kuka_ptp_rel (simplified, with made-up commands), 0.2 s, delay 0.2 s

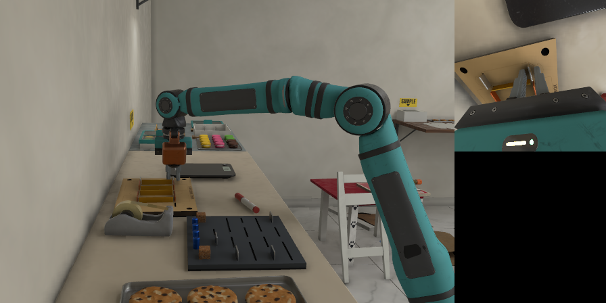R joints 52 19 79 0 82 -124, 544 -622 34, 0 0 -100, -95 30 0, 18. Base. Camera 999 682 404, -43 -88 -20, -90 43 3

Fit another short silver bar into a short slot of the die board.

PTP_REL {A1 -0.19, A2 -0.62, A3 -1.23, A4 0.00, A5 1.85, A6 0.19}
